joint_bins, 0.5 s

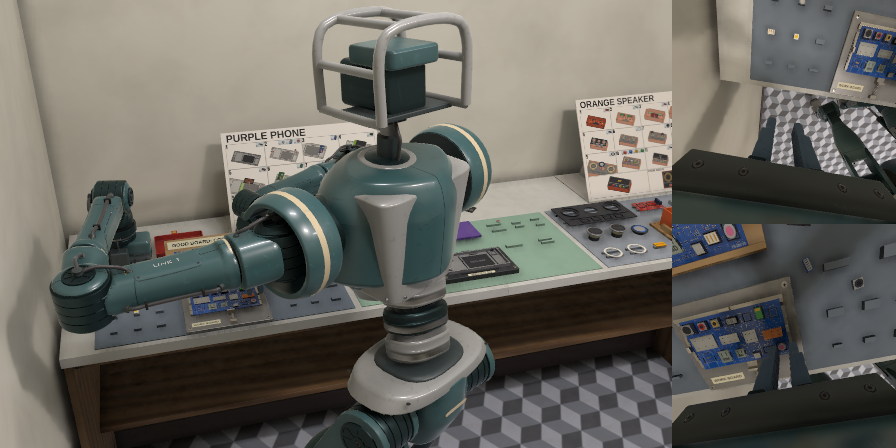R joints 71 8 -90 99 -110 91 -60, 362 47 47, 1 0 -100, -49 -87 0, 15. L joints 80 71 -78 113 88 -94 8, 404 329 151, -1 0 -100, -55 -83 0, 23. Torso joints 385. Base. Camera -716 888 953, 61 -63 -48, -71 -70 1

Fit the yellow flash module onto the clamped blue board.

139 181 140 169 144 135 114 34 122 110 125 111 119 134 72 54 128 128 128 128
